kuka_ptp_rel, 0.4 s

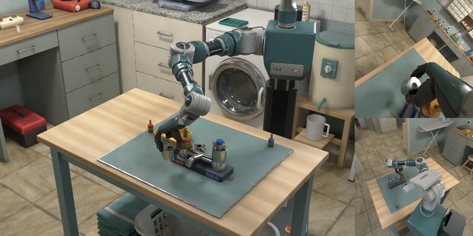R joints 94 42 -104 71 68 -103 127, 612 -355 103, -1 1 -100, -18 -98 -1, 44, tips 15 16 124, 24 75 125, 6 76 125, -10 43 56, -22 42 51. Torso joints 671. Base. Camera 2014 59 1001, -85 -23 -47, -26 97 -1

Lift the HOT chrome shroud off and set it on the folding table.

PTP_REL {A1 -4.38, A2 -2.57, A3 -0.34, A4 -5.46, A5 1.18, A6 1.89, A7 4.19}
GRIP(29.2)
